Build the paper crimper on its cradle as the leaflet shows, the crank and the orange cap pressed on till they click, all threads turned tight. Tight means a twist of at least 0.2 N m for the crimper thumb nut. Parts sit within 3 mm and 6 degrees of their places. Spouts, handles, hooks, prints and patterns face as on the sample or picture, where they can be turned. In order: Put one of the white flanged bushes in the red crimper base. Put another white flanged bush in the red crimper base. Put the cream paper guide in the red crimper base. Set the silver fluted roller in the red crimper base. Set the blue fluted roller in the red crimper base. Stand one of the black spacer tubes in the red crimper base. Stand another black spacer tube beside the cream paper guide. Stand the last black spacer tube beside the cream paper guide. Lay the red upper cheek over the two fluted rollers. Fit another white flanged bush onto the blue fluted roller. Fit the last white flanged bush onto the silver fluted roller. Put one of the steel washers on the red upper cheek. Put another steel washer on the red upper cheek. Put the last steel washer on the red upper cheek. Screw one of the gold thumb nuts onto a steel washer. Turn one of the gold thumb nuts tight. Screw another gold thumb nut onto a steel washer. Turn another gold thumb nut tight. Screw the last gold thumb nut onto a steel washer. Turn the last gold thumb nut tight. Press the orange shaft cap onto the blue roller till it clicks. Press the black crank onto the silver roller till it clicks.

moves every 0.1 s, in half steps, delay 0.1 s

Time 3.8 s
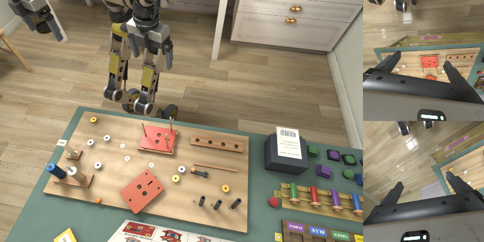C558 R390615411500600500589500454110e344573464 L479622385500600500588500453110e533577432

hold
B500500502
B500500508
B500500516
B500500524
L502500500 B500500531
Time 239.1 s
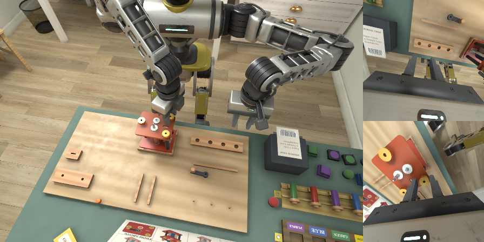C558 R493652351500600500551500586031e453553391 L547644337500600500402500521032e608605373

R500500500500456500500
R500500500500416500500
R500502500500398500500
R501500502500394500500
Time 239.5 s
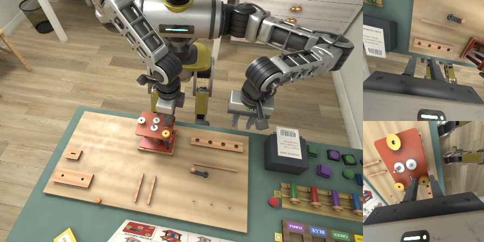C558 R493653351500600500503500600031e447555387 L547644337500600500402500521032e608605373

R500500500501394502500
R500500500501394502500
R500500500502394499500
R500500500502394499500
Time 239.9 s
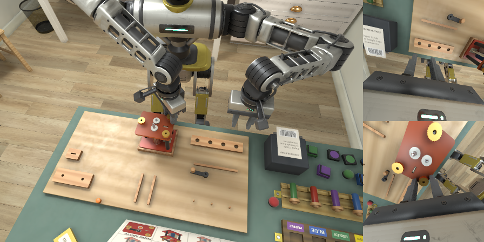C558 R493652351499600500439500579031e441559382 L547644337500600500402500521032e608605373

R500500500500394500500
R502500499500394500500
R500500500500394500500e478526481
R500500500500394500500
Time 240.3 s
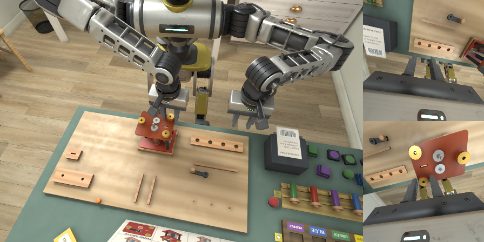C558 R493652351500600500400500503031e433567376 L547644337500600500402500521032e608605373

R501500502501394502500
R500502500501394502500
R500500500500394500500
R500500500502394499500e484526488
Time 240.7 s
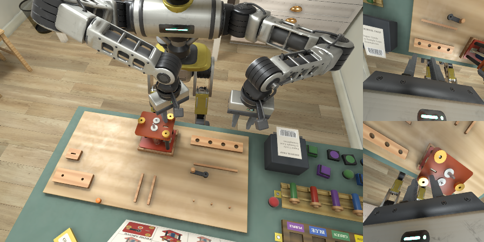C558 R493653351499600500421499439031e430572373 L547644337500600500402500521032e608605373

R500500500502394499500
R500500500500394500500
R500500500500394500500
R500502500500394500500e493524489
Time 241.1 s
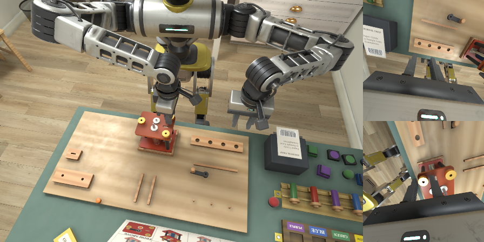C558 R493652351500600499487499401031e426578370 L547644337500600500402500521032e608605373

R500502500500394500500
R500500500501392502500
R500500500501392502500
R500500500500394500500e494520493
